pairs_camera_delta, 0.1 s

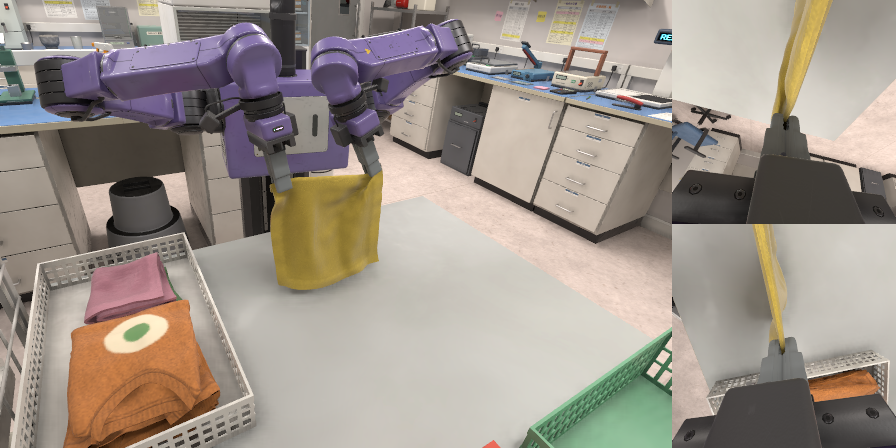R -96 -73 680, 15 85 50, 50 37 -78, 4. L 72 -114 770, 36 73 58, -50 -37 78, 4. Base. Camera 1319, 5 -86 -51

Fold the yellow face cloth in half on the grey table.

R: position x=-15 y=+6 z=+32 rotation rx=-0.5 ry=-1.0 rz=+1.7 grip=-4 | L: position x=-15 y=+6 z=+33 rotation rx=+0.2 ry=-0.5 rz=+0.9 grip=-4 | base forward=+0 left=+0 turn_left=+0.0
